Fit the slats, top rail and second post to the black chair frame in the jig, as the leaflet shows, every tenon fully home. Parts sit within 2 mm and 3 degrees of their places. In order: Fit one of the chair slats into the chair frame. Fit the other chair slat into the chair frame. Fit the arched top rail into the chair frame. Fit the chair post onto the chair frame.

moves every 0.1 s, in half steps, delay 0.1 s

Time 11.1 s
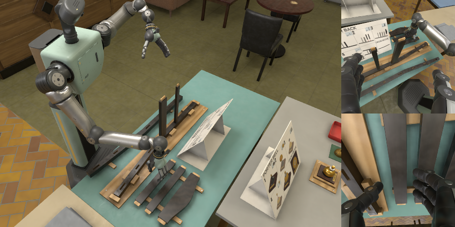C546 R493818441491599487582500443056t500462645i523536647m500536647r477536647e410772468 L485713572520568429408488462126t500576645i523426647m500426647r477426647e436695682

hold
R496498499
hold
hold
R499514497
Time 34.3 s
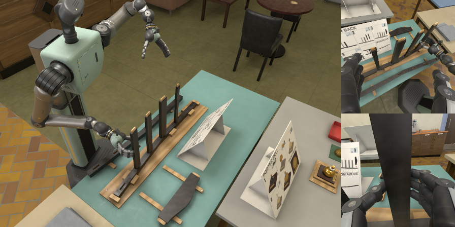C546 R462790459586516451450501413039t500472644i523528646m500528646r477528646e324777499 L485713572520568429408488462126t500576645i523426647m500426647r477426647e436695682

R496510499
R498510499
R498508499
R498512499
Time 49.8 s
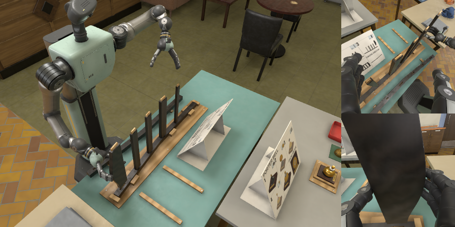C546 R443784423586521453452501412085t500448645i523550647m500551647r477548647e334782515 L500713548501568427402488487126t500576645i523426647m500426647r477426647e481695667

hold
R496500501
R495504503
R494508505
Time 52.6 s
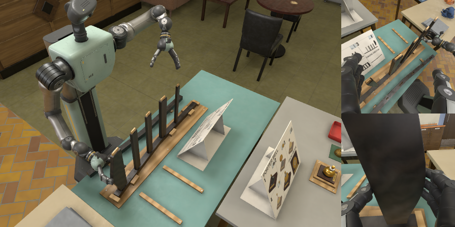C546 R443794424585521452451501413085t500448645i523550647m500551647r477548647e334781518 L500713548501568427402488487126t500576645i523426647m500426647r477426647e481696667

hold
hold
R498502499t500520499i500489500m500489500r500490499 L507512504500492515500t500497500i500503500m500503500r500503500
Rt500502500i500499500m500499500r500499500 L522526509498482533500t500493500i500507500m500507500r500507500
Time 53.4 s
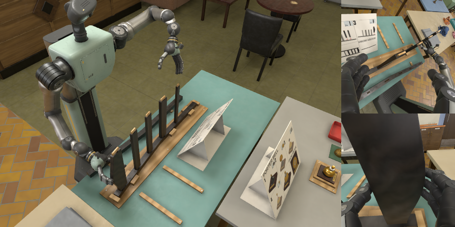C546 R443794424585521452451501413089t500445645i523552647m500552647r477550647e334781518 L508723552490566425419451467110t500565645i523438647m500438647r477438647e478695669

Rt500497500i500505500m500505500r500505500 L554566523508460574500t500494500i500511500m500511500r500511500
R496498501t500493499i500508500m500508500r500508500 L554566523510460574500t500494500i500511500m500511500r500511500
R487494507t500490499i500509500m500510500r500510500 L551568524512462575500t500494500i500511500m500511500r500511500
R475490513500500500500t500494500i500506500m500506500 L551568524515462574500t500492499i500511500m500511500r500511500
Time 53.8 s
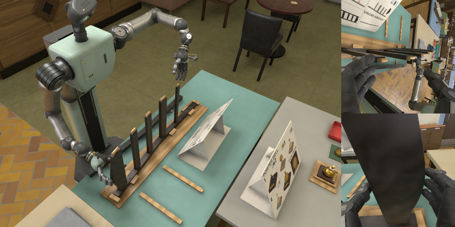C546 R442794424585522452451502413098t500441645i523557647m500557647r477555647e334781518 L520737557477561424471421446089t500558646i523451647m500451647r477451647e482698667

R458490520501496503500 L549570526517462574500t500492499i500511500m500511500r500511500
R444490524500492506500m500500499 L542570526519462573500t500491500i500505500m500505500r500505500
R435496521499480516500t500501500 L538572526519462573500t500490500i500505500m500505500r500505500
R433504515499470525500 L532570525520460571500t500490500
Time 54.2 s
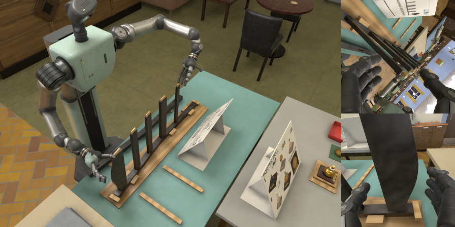C546 R433793429586525456455500411107t500437645i523561647m500561647r477560647e326777521 L531752562465554423532430437071t500549645i523461647m500461647r477461647e489705660

R439508508497464529500 L524568524520460569500t500501500i500501500m500501500r500501500
R446510506499462529500 L518564524518458569500t500493499i500506499m500506499r500506499
R450512505499462531500 L513564525520454569500t500499500i500501500m500501500r500501500
R454514507499464531500 L507558525521454567500t500496500
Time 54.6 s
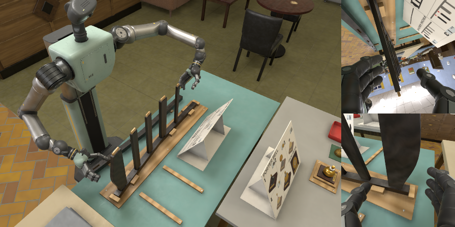C546 R420795431587544479481491402106t500438645i523561647m500561646r477561647e308768504 L536767568463545419579469447062t500544645i523464646m500464646r477464646e493713655

R455516511497462529500 L499552523519454567500t500497500i500499500m500499500r500499500
R458520512497462529500 L493546521519452567500t500496500i500499500m500499500r500499500e470502530
R460522513496464526500 L490542520518452564500t500497500i500499500m500499500r500499500e465488537
R464522516496464526500 L485540521516452564500e467480538
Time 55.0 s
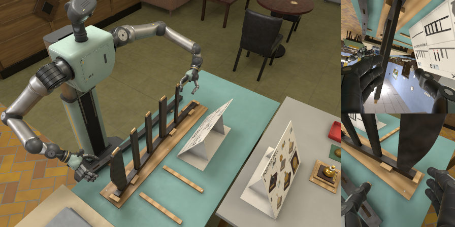C546 R411799434579562501511487401106t500438645i523561647m500561646r477561647e299758483 L536779572471540413595522478058t500540645i523464647m500464647r477464647e489716658

R466526521496464526500 L481538519514454563500e470474530
R469528526495462528500 L481538519515452566500
R470532528496462526500 L481538515518450564500
R470534530494462525500 L474538515517450566500
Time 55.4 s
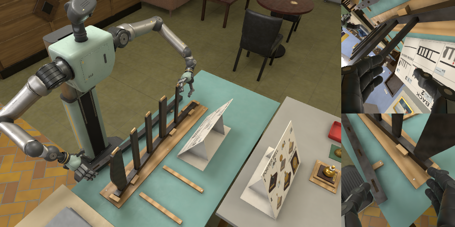C546 R404806440562576518540489409106t500438645i523561647m500561646r477561647e297749468 L533788576482540410575565514058t500539645i523463647m500463647r477463647e483711665

R471532531494462525500e514448421 L472538514517450566500
R474532530494464525500e521438414 L471538514519450567500
R475530526495468522500e526452431 L467538511521450567500
R478524523497474518500 L465536510523450566500
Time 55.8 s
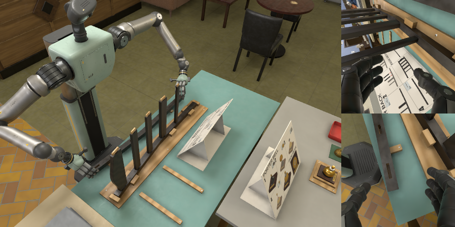C546 R398814447540587529565495424106t500438645i523561647m500561646r477561647e301738451 L527796579494547412524586544058t500539645i523463647m500463647r477463647e482704667

R484516518498480512500 L462536509528452565500
R488512513497486510500 L460534508530452564500
R492506506498492506500 L457532503535452561500
L454530500540454561500
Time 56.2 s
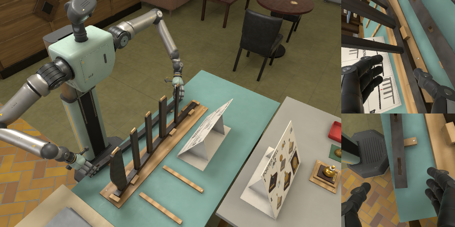C546 R395817450528591531575500433106t500438645i523561647m500561646r477561647e305734443 L519805581497563422464572560058t500539645i523463647m500463647r477463647e482699667

L453528498543460555500
L449530497547462552500
L449530497547472544500
L453528498542484532500
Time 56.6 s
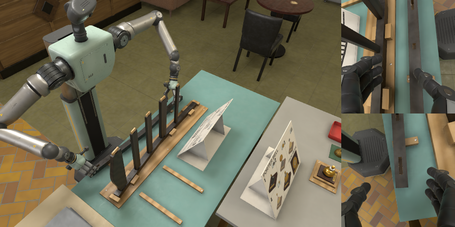C546 R395817450528591532575500434106t500438645i523561647m500561646r477561647e306734443 L509813580488582445424528559058t500539645i523463647m500463647r477463647e482702666

L459522498537492524500
L470516497526496517500
L482508497515498511500
hold
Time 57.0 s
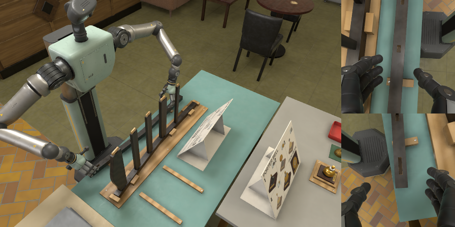C546 R395817450528591532575500434106t500438645i523561647m500561646r477561647e306734443 L501817580477590464418502558058t500539645i523463647m500463647r477463647e483718663

hold
L497500501
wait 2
R499500502 L497498501
hold
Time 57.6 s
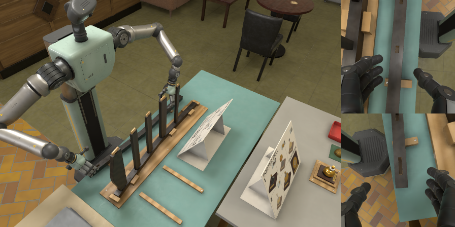C546 R395817450528591532575500434106t500438645i523561647m500561646r477561647e306734443 L501818580475591465418500558058t500539645i523463647m500463647r477463647e483721662

R499498502
hold
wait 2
Le498508499
L497498501e491520501
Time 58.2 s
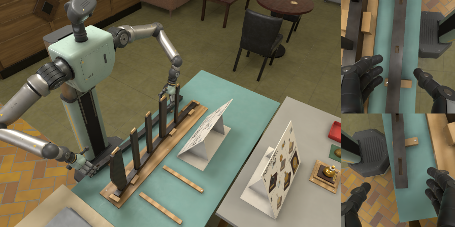C546 R395817450528591532575500434106t500438645i523561647m500561646r477561647e306734443 L501817580475590465418500558058t500539645i523463647m500463647r477463647e483721662

Le487528502
Le485534500
Le482538498
Le480544496
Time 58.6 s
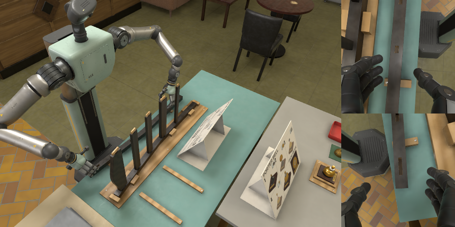C546 R395817450528591532575500434106t500438645i523561647m500561646r477561647e306734443 L501817580476590465418500558058t500539645i523463647m500463647r477463647e481726663

L497500501e482538497
hold
hold
hold
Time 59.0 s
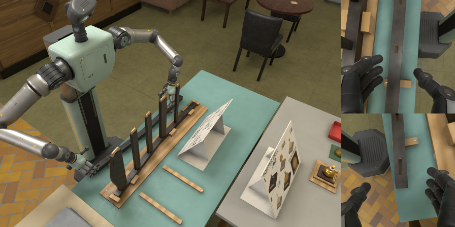C546 R395817450528591532575500434106t500438645i523561647m500561646r477561647e306734443 L501817580476591465418500558058t500539645i523463647m500463647r477463647e477732662

R500516500t500503500i500498500m500496501r500498500 L497514495e504506493
R503534497500502500500t500506500i500494500m500492501r500495500 L496530492500502500500e508512488
R503546497t500509500i500491500m500489501r500492500 L495544494e505522485
R501552498t500510500i500489500m500488500r500489500 L497550497
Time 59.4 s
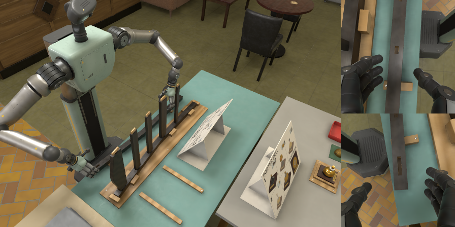C546 R396822450528591532574500433098t500441645i523558647m500557647r477558647e307736443 L501822579475591465419500558058t500539645i523463647m500463647r477463647e478734661

R497550501t500508500i500488500m500489500r500489500 L496550501
R497544501t500506500i500488500m500489500r500489500 L497542503
R497532501t500506500i500488500m500489500r500489500 L497532501
R497522501t500506500i500495500m500496500r500490500 L498522499502500501500
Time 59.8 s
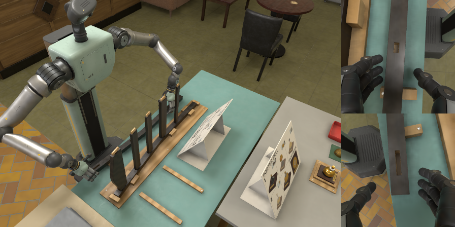C546 R396833450528591532575500433077t500449645i523545647m500544647r477545647e309742445 L500832579475590465419500558058t500539645i523463647m500463647r477463647e477740659

Rt500508500i500495500m500495500r500495500
Rt500509500i500497500r500496500 L499502502
Rt500501500i500498500m500498500 L499498502
R497500501t500511499i500491499m500492499r500492499
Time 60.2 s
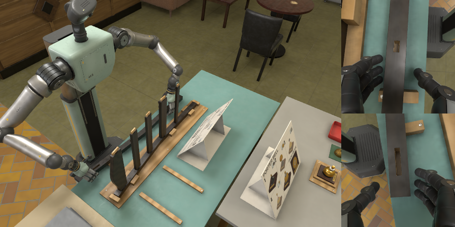C546 R396835450528591532575500433064t500456645i523539647m500538647r477538647e310743445 L500834579475591466419499558058t500539645i523463647m500463647r477463647e477742657

Rt500502500i500499500m500499500r500499500
Rt500501500i500499500m500499500
Rt500501500i500503500m500503500r500503500 Lt500481500m500512501
Lt500477499m500516498
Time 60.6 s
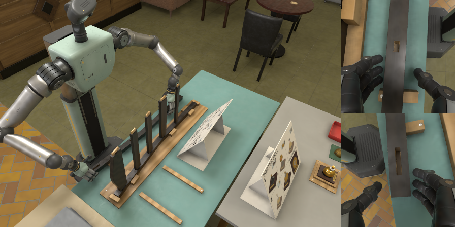C546 R396835450528591532574500433058t500460645i523536647m500535647r477536647e309743445 L500834579475591466419499558058t500539645i523463647m500463647r477463647e477742657

Ri500501500 Lt500477498m500517497
Lt500478496m500517496
Lt500478494m500517495
Lt500476492
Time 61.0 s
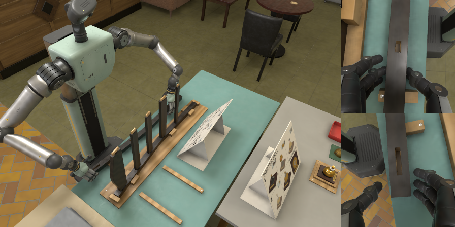C546 R396835450528591532574500433058t500461645i523537646m500537647r477537647e309743445 L500834579475591466419499558029t500520645i523463647m500473646r477463647e477742657

Lt500478492m500519494
Lt500481493m500521494
Lt500483493m500524493
hold
hold
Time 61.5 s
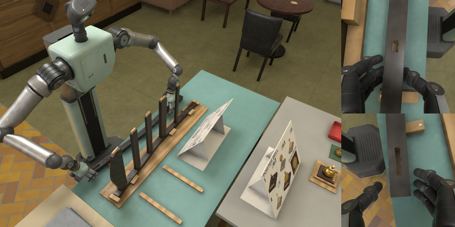C546 R396835450528591532574500433058t500461645i523537646m500537647r477537647e309743445 L500834579475591466419499558028t500515645i523463647m500470647r477463647e477742657

Rt500519500m500488501
Rt500522499m500484498
Rt500522498m500483496
Rt500522496m500483495
Rt500521495m500483495
